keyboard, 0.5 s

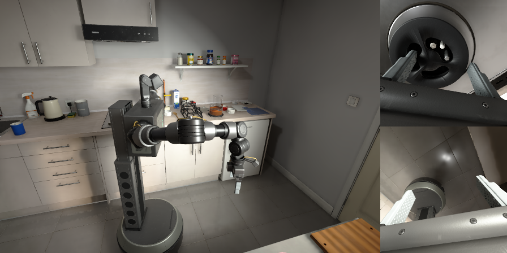R 230 621 728, 0 100 0, -2 0 -100, 110. L -491 670 2006, 0 100 0, -71 0 70, 91. Base. Camera 1618, 0 40 92, 100 -1 0

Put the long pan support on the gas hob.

L> d4 r38 e1 x40
